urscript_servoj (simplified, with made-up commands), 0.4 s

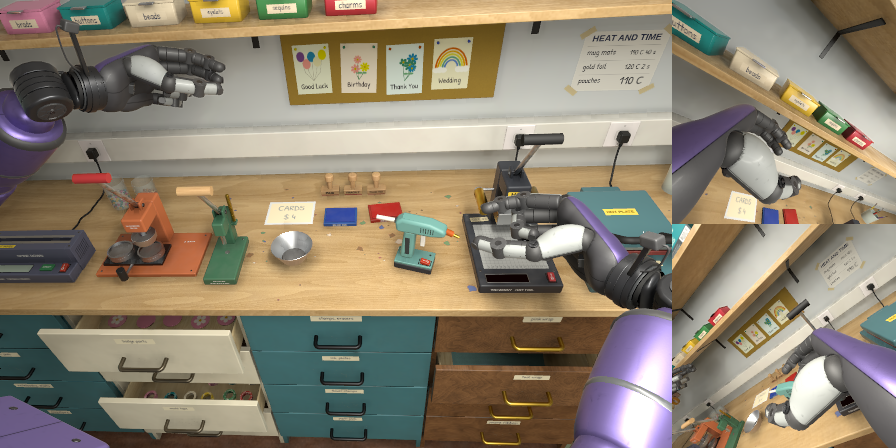R joints 41 56 -16 55 132 -75 1, 822 -640 287, -2 97 -22, 100 2 1, 51, tips 26 29 218, 26 135 219, 11 76 130, -17 70 116, -37 69 104. L joints 63 20 -45 112 18 -77 120, 888 11 490, 50 -80 -33, -84 -54 3, 65, tips 26 -36 217, 41 -128 220, 11 -128 219, -17 -71 116, -37 -68 104. Torso joints 535. Camera 102 -662 895, 67 34 -66, 39 -92 -7
right: servoj([0.7194, 0.9823, -0.2878, 0.9686, 2.3001, -1.3063, 0.0139])
right: rq_move(178)
right: set_thumb([0.026, 0.029, 0.218])
right: set_index([0.026, 0.135, 0.219])
right: set_middle([0.011, 0.076, 0.130])
right: set_ring([-0.017, 0.070, 0.116])
right: set_little([-0.037, 0.069, 0.104])
left: servoj([1.1008, 0.3522, -0.7805, 1.9610, 0.3129, -1.3355, 2.0879])
left: rq_move(156)
left: set_thumb([0.026, -0.036, 0.217])
left: set_index([0.041, -0.128, 0.220])
left: set_middle([0.011, -0.128, 0.219])
left: set_ring([-0.017, -0.071, 0.116])
left: set_little([-0.037, -0.068, 0.104])
set_torso([0.535])

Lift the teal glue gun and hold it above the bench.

right: servoj([0.7940, 0.9617, -0.3276, 0.9016, 2.2452, -1.3766, -0.0037])
right: set_thumb([0.026, 0.028, 0.218])
left: servoj([1.1032, 0.3529, -0.7790, 1.9603, 0.3194, -1.3355, 2.0849])
left: rq_move(155)
left: set_index([0.041, -0.127, 0.219])
left: set_middle([0.011, -0.127, 0.219])
